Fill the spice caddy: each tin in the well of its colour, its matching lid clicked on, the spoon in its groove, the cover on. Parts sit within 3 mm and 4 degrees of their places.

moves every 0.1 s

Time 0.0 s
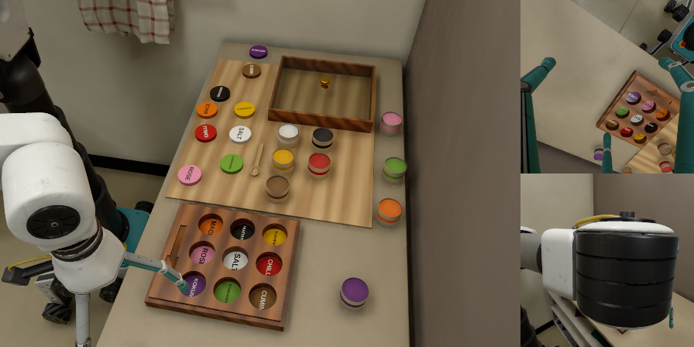C551 R446660314500600500515500599175t500404700i583548700m417548700e359558303

R499499501
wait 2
R498498500500501500500
R497497499501503499500
R496497498501504499500
R495497497501505499500
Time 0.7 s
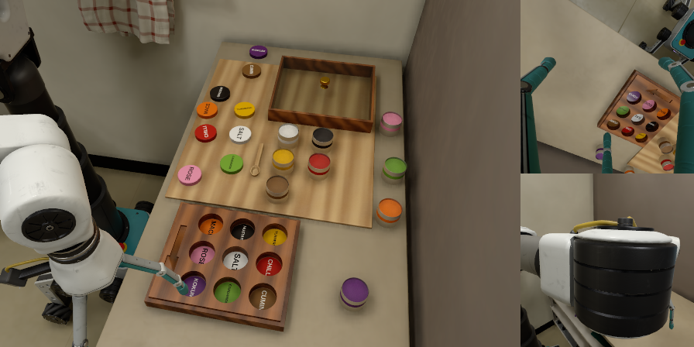C551 R446660314500600501518499598175t500404700i583548700m417548700e358560303

R495497497502505499500e492508499
R495498498503506499500e492509499
R496498498503507499500e489514498
R495498499503507499500
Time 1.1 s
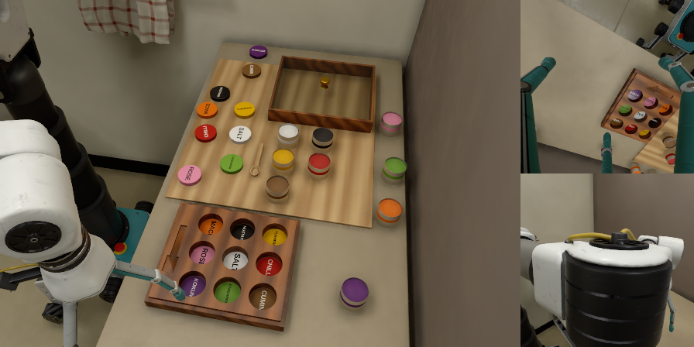C551 R445659313502600504525496597175t500404700i583548700m417548700e354563302

R496499500504508499500
R497500502505508499500e491524498
R499501505506508500500e494526498
R501501508506507500500e494529499
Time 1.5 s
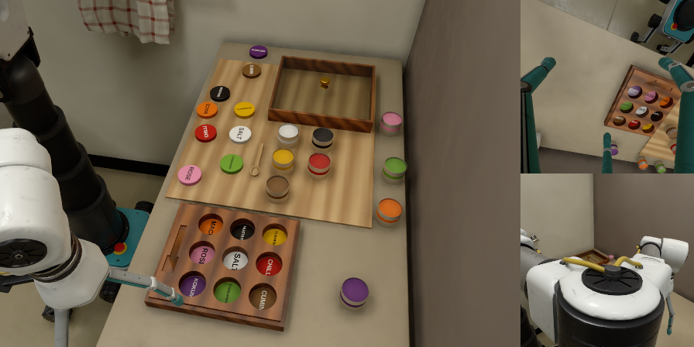C551 R444660313503599510534490594175t500404700i583548700m417548700e351570302

R503501511507507500500e496529499
R506502515507506499500
R509501518508505499500e503532500
R512500522508504500500e508531501
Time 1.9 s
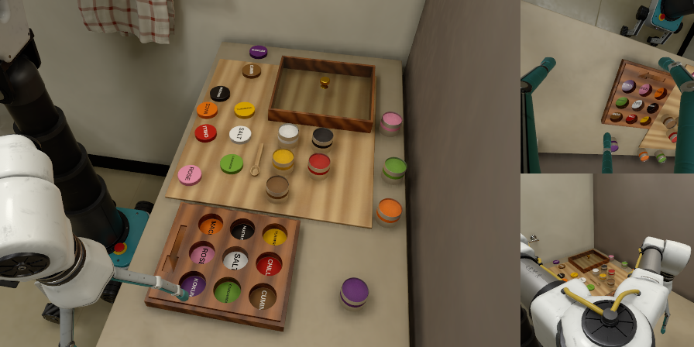C551 R446661318505598518540482590175t500404700i583548700m417548700e350582302

R516498525508504500500e513523501
R520498531509503500500e518528502
R522496533508501500500e522528503
R524492535507499500500e527526504
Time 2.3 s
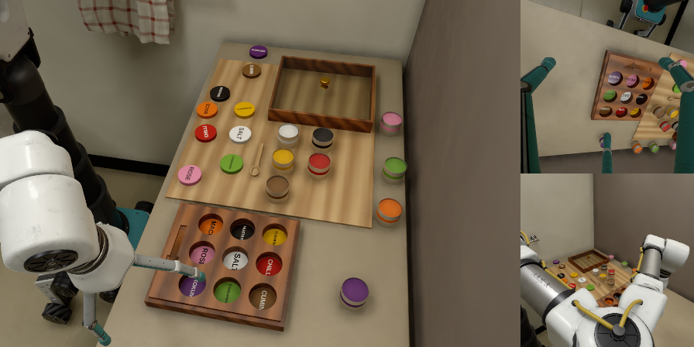C551 R452660327506596527544473586175t500404700i583548700m417548700e356592302

R526489537506498500500e532523505
R528486539505497501500e537520506
R529482541504496501500e540515507
R529478542503494500500e540508507
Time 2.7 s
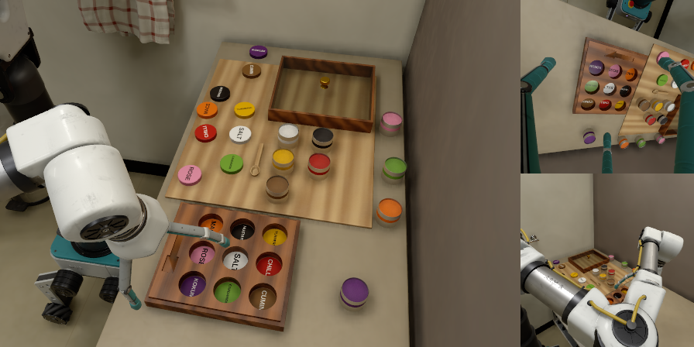C551 R461656340503594534541468585175t500404700i583548700m417548700e368599304

R529475542502494500500e542503508
R527473541500493500500e543499509
R527470540499493500500e544494510
R525468538497493500500e544489511
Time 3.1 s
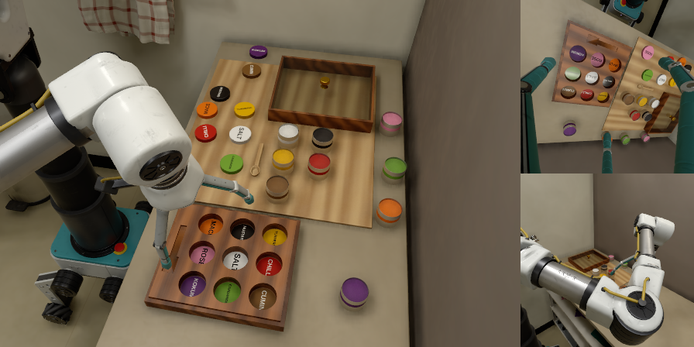C551 R471648354500594535534467588175t500404700i583548700m417548700e384600308

R523466536496493500500e543485512
R520465535494493500500e541481513
R518464532493493500500e538477513
R516463530492494499500e536475514
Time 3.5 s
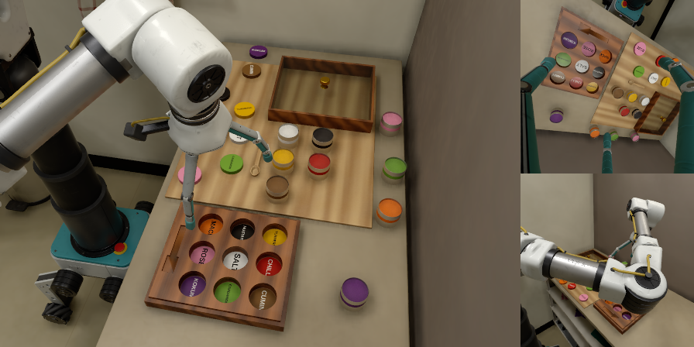C551 R479636366497596529527473593175t500404700i583548700m417548700e399593312

R514464527492494499500e531474513
R512465524491495499500e528471513
R510466521491496499500e525471513
R508467519491496498500e521472512
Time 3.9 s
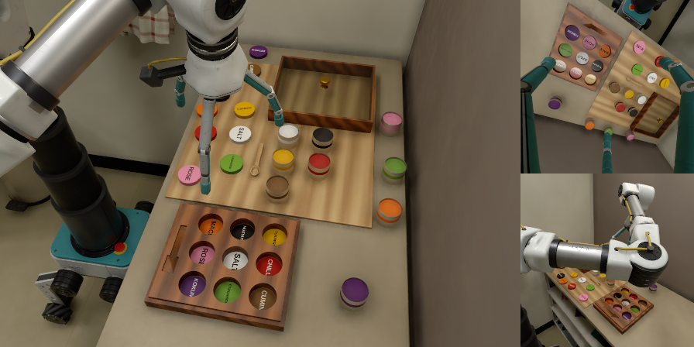C551 R483626373497598520521481596175t500404700i583548700m417548700e410584318

R506469517491497498500e519473512
R505472514492497498500e515475511
R504474512492498499500e512476510
R503477511493498499500e510479509
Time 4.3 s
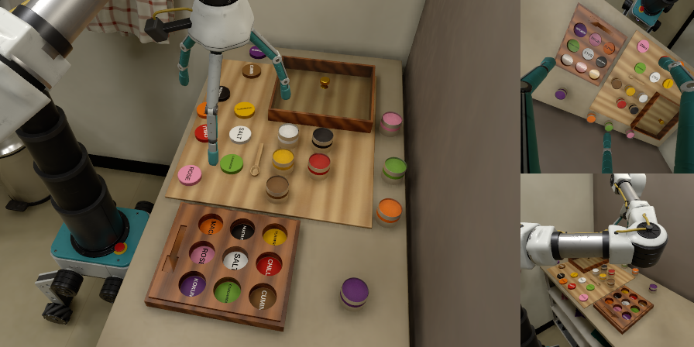C551 R486615377498600508517492598175t500404700i583548700m417548700e417574322

R502480509494499499500e508481508
R501483508495499499500e507486507
R500486505496500499500e503489504
R500490504497500499500
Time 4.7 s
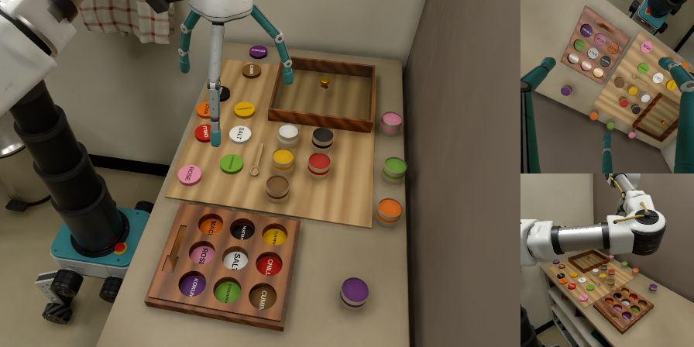C551 R487609379499600502516498599175t500404700i583548700m417548700e420568325

R500494503498500499500
hold
hold
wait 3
R498498503
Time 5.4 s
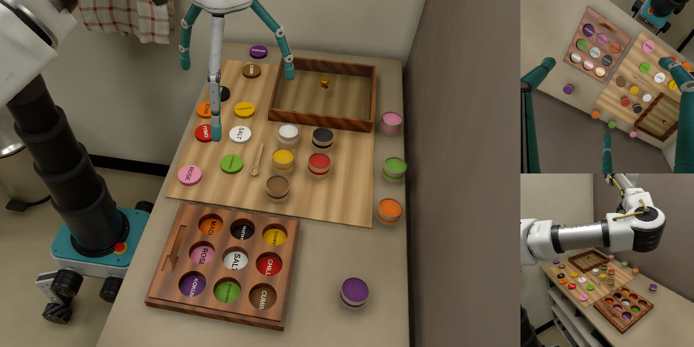C551 R487608380500600500515500599175t500404700i583548700m417548700e420567326

R497497503
hold
hold
hold
hold
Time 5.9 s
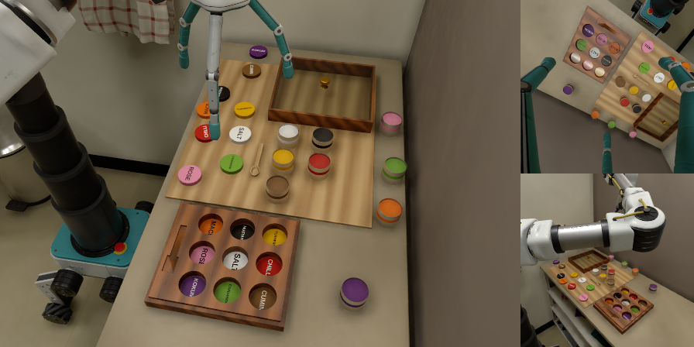C551 R487608380500600500515500599175t500404700i583548700m417548700e420567326

B501503500
B502512499
R500499503 B504525498
B507539498
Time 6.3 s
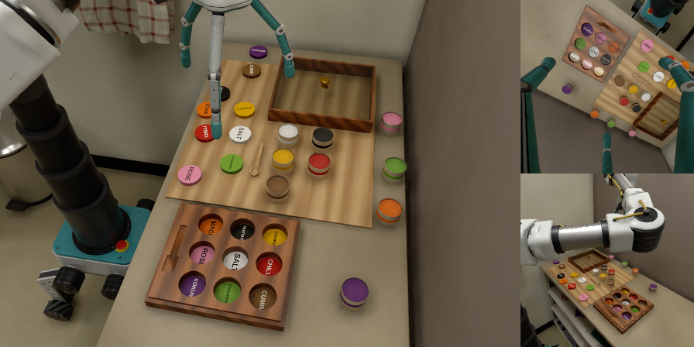C551 R487608381500600501516499599175t500404700i583548700m417548700e422567330

B509549498
B511557497
B512562496
B512564496
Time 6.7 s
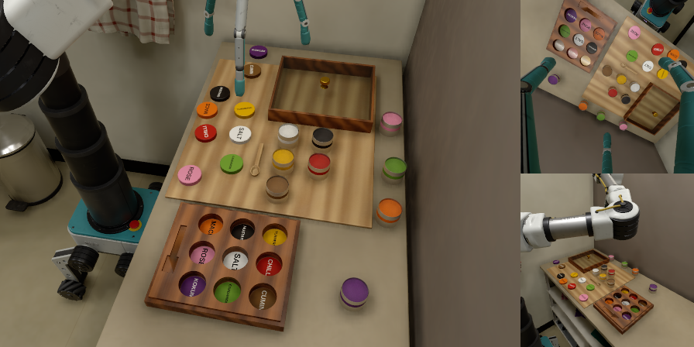C551 R496608406500600500517500599175t500404700i583548700m417548700e430566354

B512563496
B512561497
B511556497
B509549497
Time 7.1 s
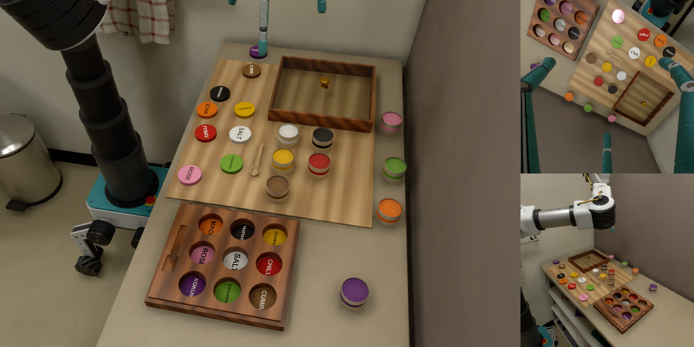C551 R504608430500600500518500598175t500404700i583548700m417548700e437567376

B507540498
B505529499
B503516499
hold
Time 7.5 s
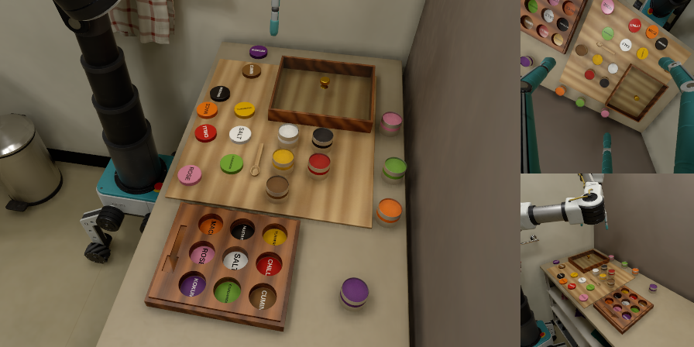C551 R509608443500600500518500598175t500404700i583548700m417548700e439567388

hold
hold
hold
hold
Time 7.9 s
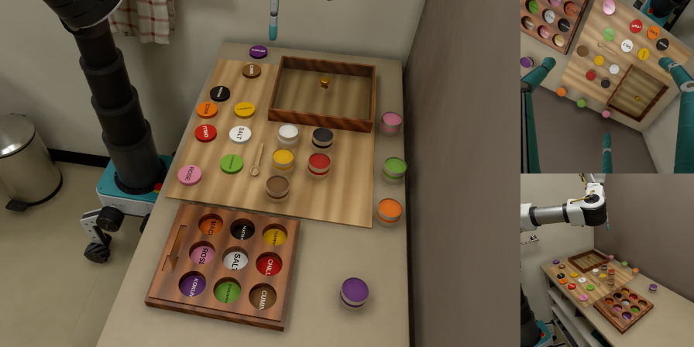C551 R508608439500600501518499598175t500404700i583548700m417548700e439567387

hold
hold
hold
hold
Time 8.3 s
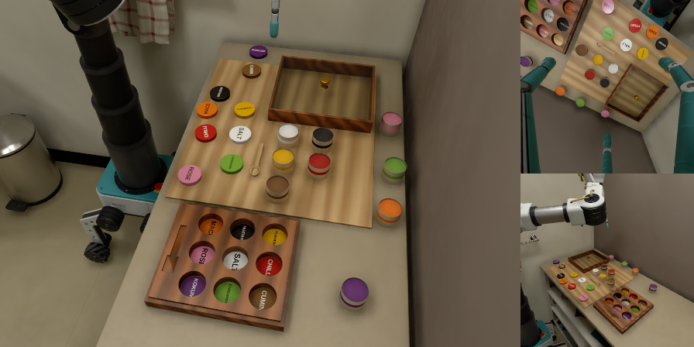C551 R508608441500600500518500598175t500404700i583548700m417548700e440567389

hold
R499499501
R499501502
R499504502e501511500
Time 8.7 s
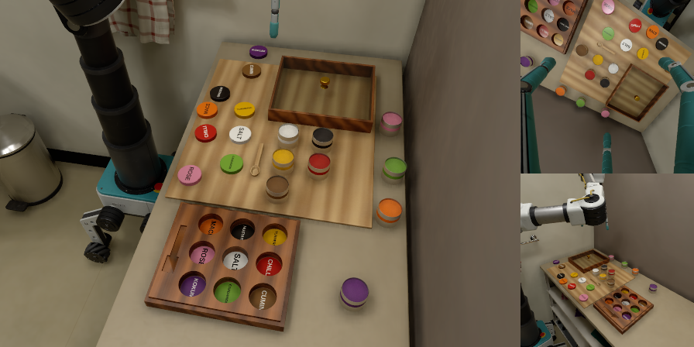C551 R508608441500600500518500598175t500404700i583548700m417548700e440567388

R499509502e502519500
R499514501e502526500
R499518501e502530500
R499523502e502533500
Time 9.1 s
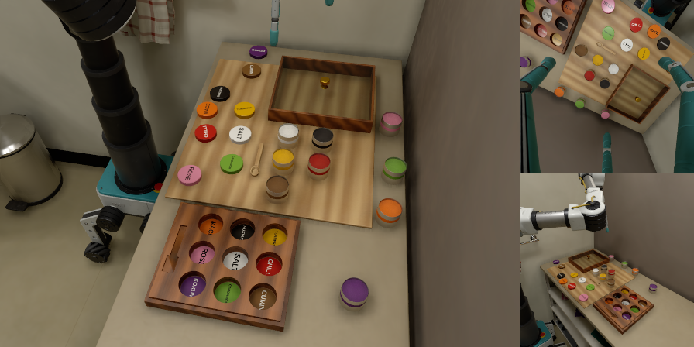C551 R508613441500600500518500598175t500404700i583548700m417548700e441574389

R499527502e502535500
R499530502e501536499
R499529501e502536499
R499528501e502536499
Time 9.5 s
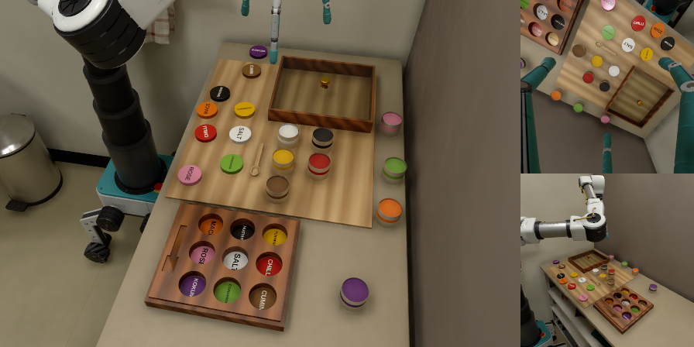C551 R508621441500600500518500598175t500404700i583548700m417548700e442586389

R499527502e502535499
R499527502e502533499
R499527502e501531498
R499527501e501529498
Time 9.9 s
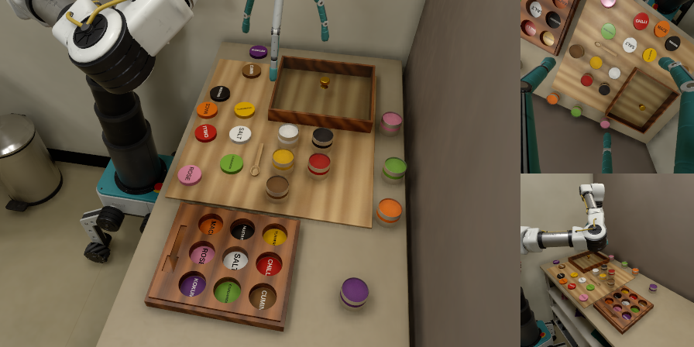C551 R509633441500600500518500598175t500404700i583548700m417548700e443598389

R499524501e501526497
R499524501e501526497
R499525501e501527497
R499524501e501526497
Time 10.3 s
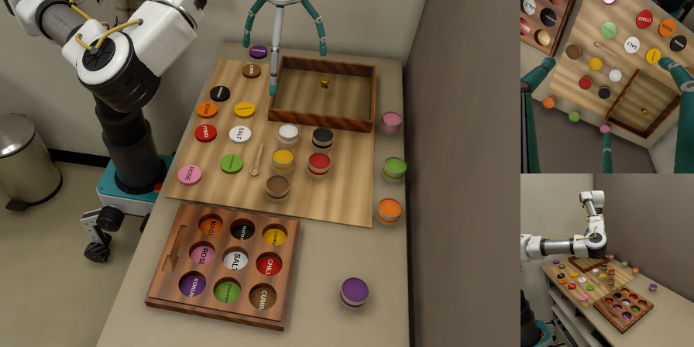C551 R509642441500600500518500598175t500404700i583548700m417548700e444607388

R500521501500500501500e502524497
R499523502e502525497
R499523502e503526497
R499525502e502528496
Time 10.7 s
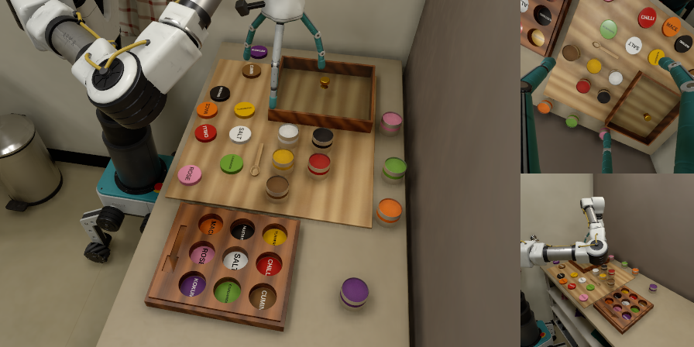C551 R509649441499600500518500598175t500404700i583548700m417548700e445615387

R499524501e501526495
R499524501e501526495
R500522501e502524495
R500523501e503526495
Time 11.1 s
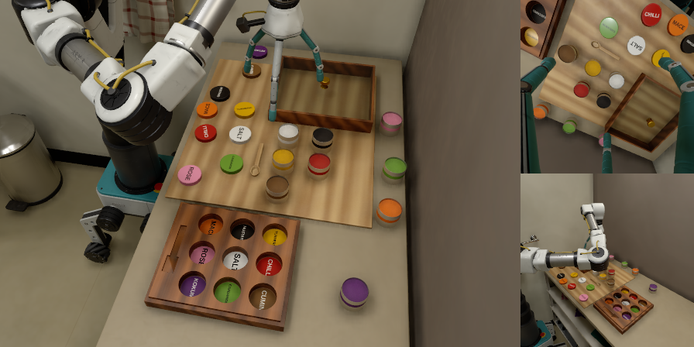C551 R509658441499600500518500598175t500404700i583548700m417548700e446624386

R500526501e503529495
R499524502e503527495
R499522502e503525495
R499521502e503524495
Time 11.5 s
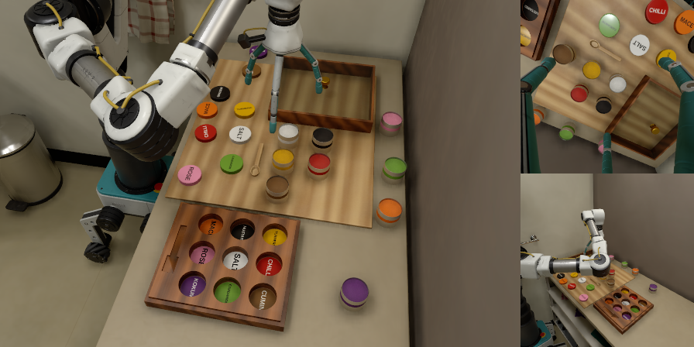C551 R509667441499600500518500598175t500404700i583548700m417548700e447632385

R499521501e503524494
R499522501e504526494
R499523501e504527493
R499524501e505528493
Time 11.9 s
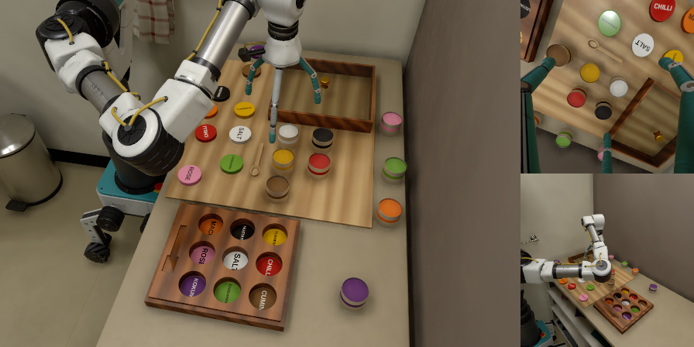C551 R509676441499600500518500598175t500404700i583548700m417548700e449641383

R499525501e505529493
R499524501e505528493
R499521502e505527493
R498516502e506524494
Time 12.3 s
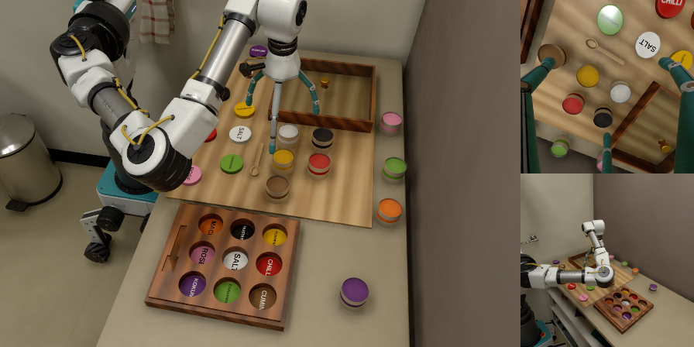C551 R509684441499600500518500598175t500404700i583548700m417548700e451650381

R498511502e505519495
R498507501500500499500e502513496
R498501501
hold
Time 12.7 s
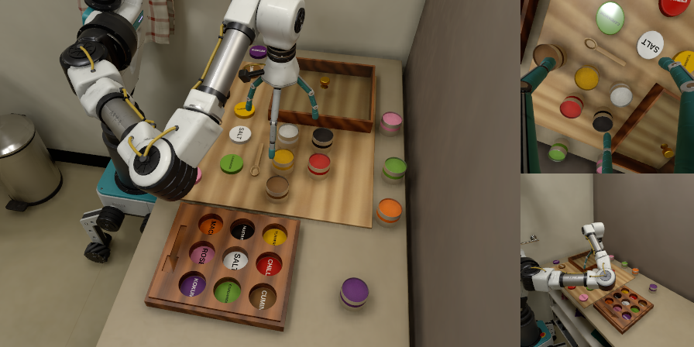C551 R508687441500600500518500598175t500404700i583548700m417548700e453654380

hold
hold
hold
hold
